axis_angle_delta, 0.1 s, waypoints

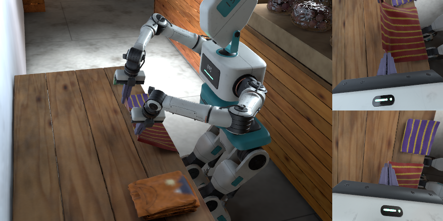R 529 -84 928, 14 -20 -97, -99 -1 -14, 2. L 527 173 927, 13 -50 -86, -99 -1 -15, 2. Base. Camera 864 1447 1864, -29 -80 -53, -95 30 6

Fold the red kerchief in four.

right position: 4.7 0.0 -0.6; rotation: -0.01 -1.00 0.01 4.2; gripper: 0.0
left position: 4.7 0.1 -0.6; rotation: -0.01 -1.00 0.05 4.1; gripper: 0.3
base: 0.0 0.0 0.0
